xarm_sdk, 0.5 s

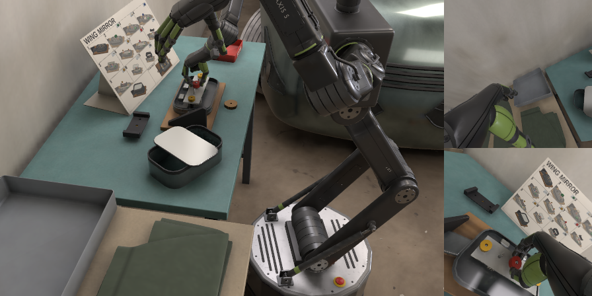R 437 -231 905, -1 -1 -100, 96 -26 -1, 19, tips 15 29 124, 24 62 125, 6 63 125, -10 43 56, -22 42 51. L 460 382 1352, 0 0 -100, -100 0 0, 96, tips 15 12 123, 21 -106 124, 4 -106 125, -13 -107 122, -28 -104 102. Base. Camera 480 1217 1791, -7 -77 -63, -100 9 1
right.set_servo_cartesian([437.1, -231.1, 904.6, -179.6, 0.5, 74.8])
right.set_gripper_position(166)
right.move_thumb(14.7, 28.6, 123.8)
right.move_index(23.5, 61.7, 124.8)
right.move_middle(5.7, 62.8, 124.6)
right.move_ring(-10.2, 43.1, 56.2)
right.move_little(-22.0, 41.7, 50.9)
left.set_servo_cartesian([459.6, 381.9, 1352.5, 179.9, -0.1, -90.0])
left.set_gripper_position(850)
left.move_thumb(15.1, 12.0, 123.1)
left.move_index(21.1, -105.7, 124.2)
left.move_middle(4.0, -106.2, 125.3)
left.move_ring(-12.5, -106.9, 121.5)
left.move_little(-28.1, -104.4, 102.2)
base.move(0.0, 0.0, 0.0)

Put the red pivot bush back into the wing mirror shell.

right.set_servo_cartesian([435.8, -229.6, 902.3, -179.6, 0.5, 74.7])
right.set_gripper_position(35)
right.move_thumb(16.3, 49.0, 116.8)
right.move_index(21.7, 52.4, 122.0)
right.move_middle(5.5, 51.5, 119.3)
right.move_ring(-10.7, 42.6, 55.6)
right.move_little(-21.7, 41.7, 50.9)
left.set_servo_cartesian([459.6, 381.7, 1352.5, 179.9, -0.1, -90.0])
base.move(0.1, 0.0, 0.0)
